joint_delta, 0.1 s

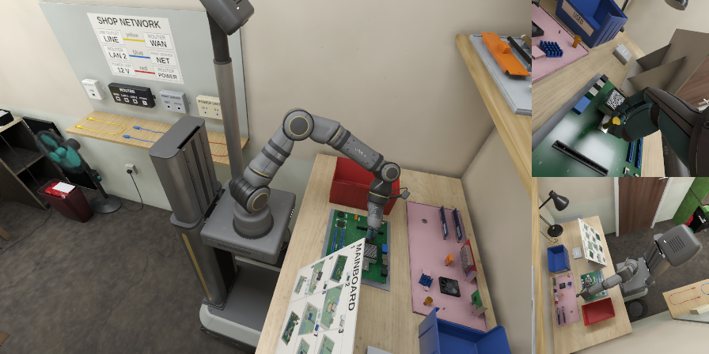R joints -57 36 -47 98 -10 70 115, 457 44 72, 0 0 -100, -11 -99 0, 10, tips 12 28 104, 20 50 105, 6 50 105. Torso joints 534. Base. Camera 313 -545 839, -25 68 -69, 95 32 -3

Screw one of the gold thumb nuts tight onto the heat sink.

R595603502344649694656490t503516494i498492498m499493497 B500500500
